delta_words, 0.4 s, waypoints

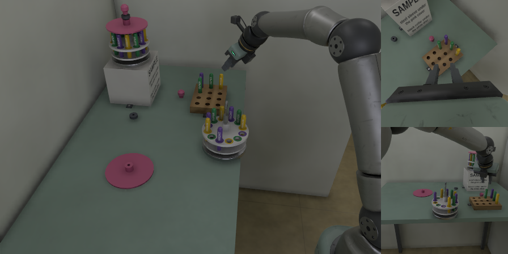R 127 578 1075, -40 83 40, 71 0 71, 28. Base. Camera 767, -1 62 78, 100 2 0

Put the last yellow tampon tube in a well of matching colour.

R left 12 down 44 away 84 ccw 1
